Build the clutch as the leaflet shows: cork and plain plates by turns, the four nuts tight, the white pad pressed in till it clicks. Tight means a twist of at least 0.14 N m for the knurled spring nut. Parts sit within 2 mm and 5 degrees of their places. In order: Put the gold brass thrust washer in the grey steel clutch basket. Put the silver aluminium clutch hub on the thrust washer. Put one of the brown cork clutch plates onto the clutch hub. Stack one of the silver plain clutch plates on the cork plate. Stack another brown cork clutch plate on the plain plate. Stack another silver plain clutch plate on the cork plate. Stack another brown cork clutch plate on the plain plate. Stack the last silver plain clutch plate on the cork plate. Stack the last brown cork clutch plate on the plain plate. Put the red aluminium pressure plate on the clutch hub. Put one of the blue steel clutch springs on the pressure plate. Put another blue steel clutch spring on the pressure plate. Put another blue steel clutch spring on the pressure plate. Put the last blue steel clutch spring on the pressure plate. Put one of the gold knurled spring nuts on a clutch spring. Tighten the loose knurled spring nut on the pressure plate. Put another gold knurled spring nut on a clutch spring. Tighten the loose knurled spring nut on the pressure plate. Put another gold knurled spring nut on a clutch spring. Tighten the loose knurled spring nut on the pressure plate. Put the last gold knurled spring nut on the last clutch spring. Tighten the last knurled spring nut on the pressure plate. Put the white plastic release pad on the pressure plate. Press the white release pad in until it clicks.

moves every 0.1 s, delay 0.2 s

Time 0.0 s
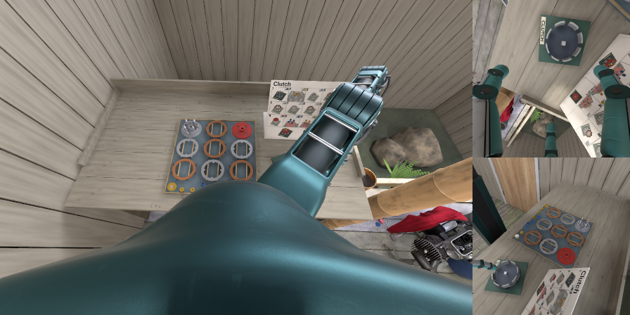C563 R594645339500600500502500600148t500416653i573542653m427542653e554567309 E501563

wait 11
R498501503501498500500
R495503508502496501500
R492505513502494502500
R489507517503491502500
R485510520504488503500
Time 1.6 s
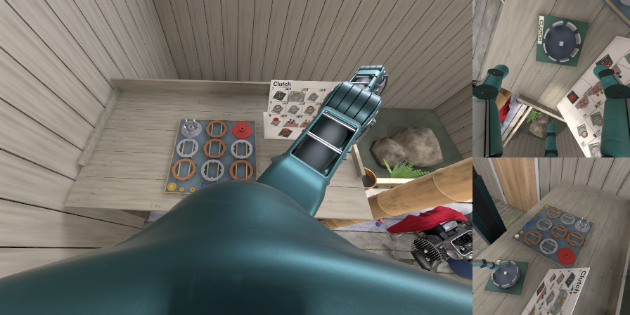C563 R593645341499600502498498600148t500416653i573542653m427542653e553567309 E501563

R481510524505485503500e488515507
R478512526506483503500e485522507
R473512529506480504500e482524504
R468513529506478504500e479527504
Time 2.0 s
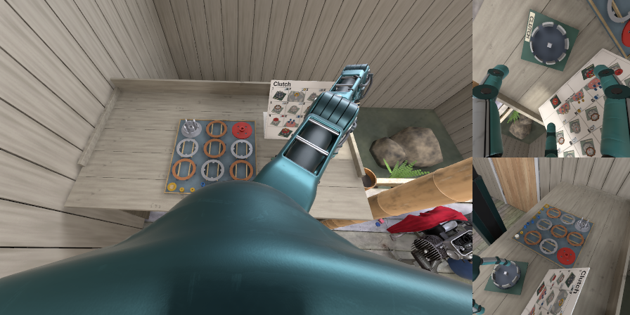C563 R586650351494600507479492597148t500416653i573542653m427542653e548575311 E501563

R464513528506476504500
R461513526507474504500
R457513522507472503500
R454512518506470503500
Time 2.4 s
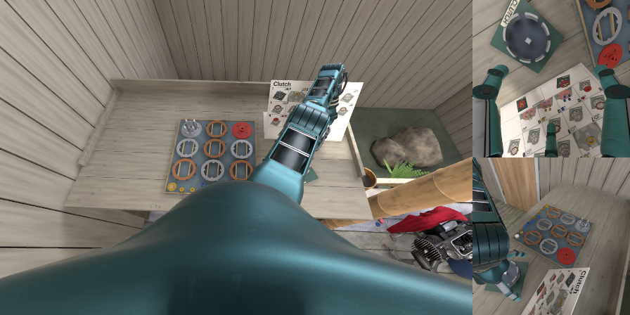C563 R571655363484598512448481583148t500416653i573542653m427542653e539586314 E501563

R451511514505469502500
R450511509505468501500
R450510503505468501500
R451508499505467500500
